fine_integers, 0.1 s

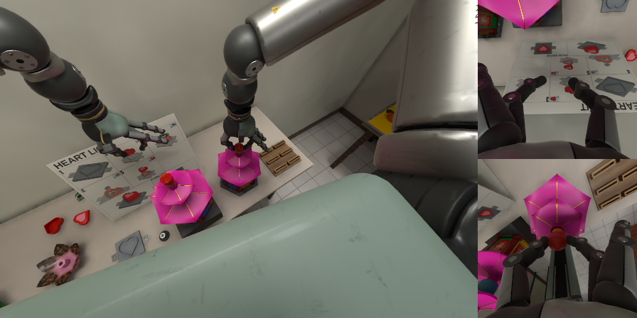R 409 -130 1035, -1 1 -100, -24 -97 0, 23, tips 0 -21 145, 23 91 139, 0 20 146, -23 92 138. L 485 195 1075, -1 0 -100, -11 99 0, 35, tips 0 27 145, 23 -103 129, 0 -26 147, -23 -102 129. Base. Head -20 60. Camera 118 -22 1489, 47 -17 -87, -34 -94 0
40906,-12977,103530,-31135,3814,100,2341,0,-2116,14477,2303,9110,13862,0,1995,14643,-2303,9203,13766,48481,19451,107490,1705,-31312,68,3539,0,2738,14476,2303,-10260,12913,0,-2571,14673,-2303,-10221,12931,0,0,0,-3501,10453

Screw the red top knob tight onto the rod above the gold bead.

40888,-12998,103559,-29328,11081,80,867,0,-919,14039,2303,8928,13975,0,22,13899,-2303,8504,14166,48468,19435,107481,1704,-31309,79,3511,0,2720,14473,2303,-10252,12921,0,-2617,14667,-2303,-10257,12904,5,-1,3,-3499,10453
